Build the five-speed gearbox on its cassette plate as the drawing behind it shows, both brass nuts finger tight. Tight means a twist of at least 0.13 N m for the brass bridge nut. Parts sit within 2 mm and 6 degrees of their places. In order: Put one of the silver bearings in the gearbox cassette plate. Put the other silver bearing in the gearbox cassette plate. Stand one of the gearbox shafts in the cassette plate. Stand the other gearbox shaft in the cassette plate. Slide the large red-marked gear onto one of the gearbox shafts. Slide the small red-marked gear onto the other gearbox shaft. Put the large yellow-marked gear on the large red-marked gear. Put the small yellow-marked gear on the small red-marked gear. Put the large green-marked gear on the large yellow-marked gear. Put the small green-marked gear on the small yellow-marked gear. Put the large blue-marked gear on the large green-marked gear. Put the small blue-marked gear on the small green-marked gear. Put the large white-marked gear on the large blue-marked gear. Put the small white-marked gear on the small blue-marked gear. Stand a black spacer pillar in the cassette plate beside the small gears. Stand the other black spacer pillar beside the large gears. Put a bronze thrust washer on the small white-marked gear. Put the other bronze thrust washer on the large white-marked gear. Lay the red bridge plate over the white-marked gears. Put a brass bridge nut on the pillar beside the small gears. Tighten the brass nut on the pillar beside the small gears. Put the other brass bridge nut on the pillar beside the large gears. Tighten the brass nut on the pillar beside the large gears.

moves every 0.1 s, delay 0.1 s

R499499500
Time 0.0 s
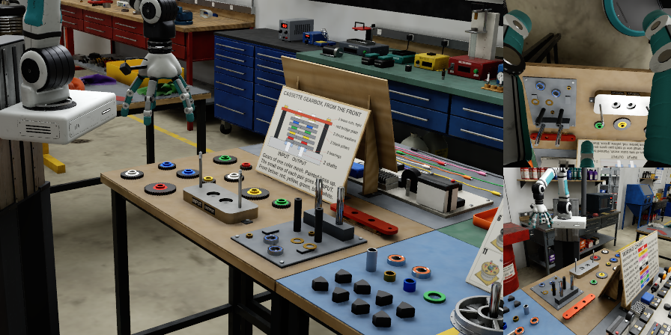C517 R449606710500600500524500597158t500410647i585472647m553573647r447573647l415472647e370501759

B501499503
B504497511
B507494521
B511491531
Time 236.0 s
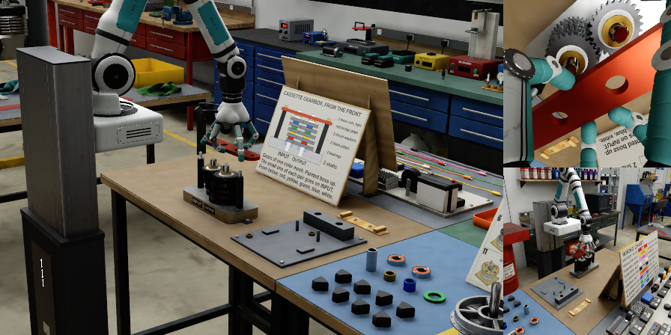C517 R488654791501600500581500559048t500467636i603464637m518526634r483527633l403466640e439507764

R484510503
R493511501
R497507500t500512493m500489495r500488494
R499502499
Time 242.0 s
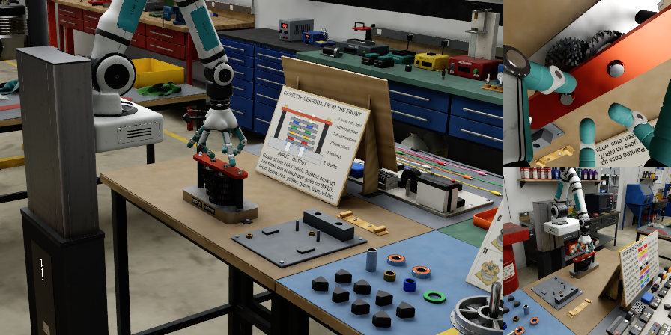C517 R483657790502600502578497562043t500471633i612463629m518524633r482524633l387463629e438507765

R515496460500477500500t500503500
R517506454499473500500t500503500
R518512451499472500500t500503500
R518516451499472500500t500496500i499501501m498497498r502497498l501500501
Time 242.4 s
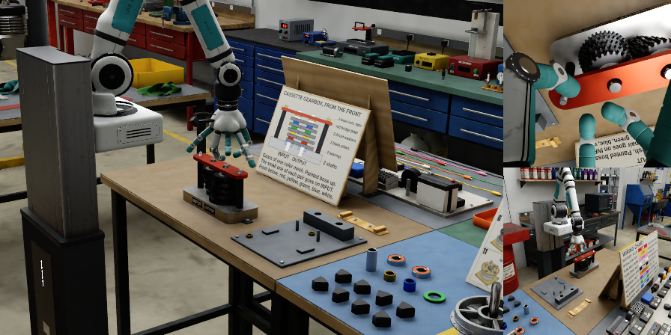C517 R489656773500600503552497585031t500476633i612463629m514519633r486519633l387463629e438506758

R518517451499472500500t500501500i500501500m500499500r500499500l499500500
R518516451499472500500t500502500
R517516451499472499500i501500500
R517519452498472499500r500501500
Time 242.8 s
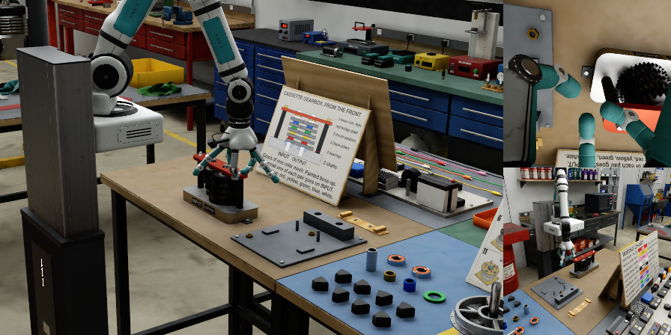C517 R497663752499600503512497599029t500477633i612464629m513518633r487517632l387464629e449510751

R516524455498474499500
R514531462499478499500
R511536470499483499500
R506534482499490499500
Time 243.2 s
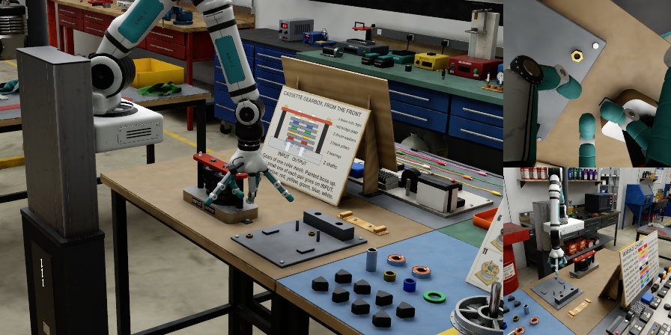C517 R504675734499600502476498597029t500477632i613464629m513518633r487518632l388464630e461518741

R502526493498496500500
R499516499
R499508501499500499500
R499503500
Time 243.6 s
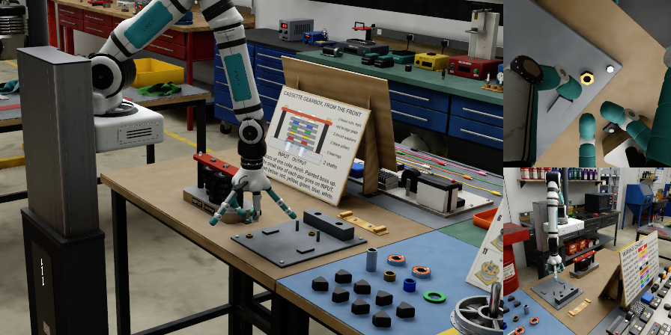C517 R505685731499600500470499595029t500477632i613464629m513518633r487518632l388464630e471526737

hold
hold
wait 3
R498500501
hold
